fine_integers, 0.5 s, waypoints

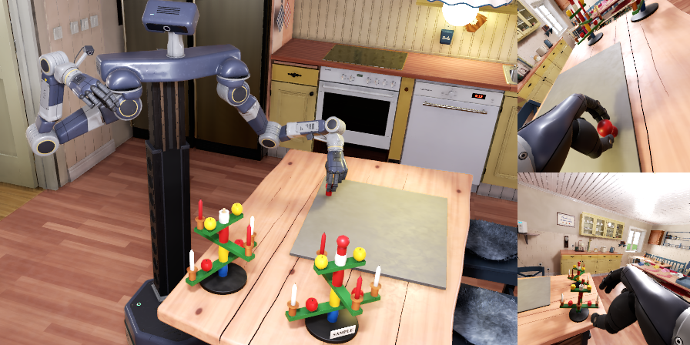R 338 -302 473, 35 58 -74, 91 0 42, 46, tips 15 16 125, 23 77 126, 6 78 126, -10 40 66, -21 39 59. L 381 497 55, -2 -5 -100, -93 36 0, 25, tips 15 -27 123, 24 -67 125, 6 -68 125, -10 -40 59, -21 -40 54. Base. Camera 1888 -604 1063, -79 41 -46, 44 90 4
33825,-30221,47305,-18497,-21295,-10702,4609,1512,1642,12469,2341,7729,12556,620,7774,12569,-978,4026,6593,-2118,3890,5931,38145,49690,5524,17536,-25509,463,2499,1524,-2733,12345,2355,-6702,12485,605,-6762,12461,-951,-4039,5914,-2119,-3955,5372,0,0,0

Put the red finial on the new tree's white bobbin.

33843,-30221,47302,-18495,-21292,-10702,4622,1523,1622,12470,2338,7733,12554,617,7729,12566,-991,4084,6542,-2104,3956,5852,41191,43997,12325,17882,-25287,447,1048,1524,-4234,11945,2238,-5983,12303,633,-5942,12183,-1001,-4179,5638,-2119,-4056,5204,-1,6,-1
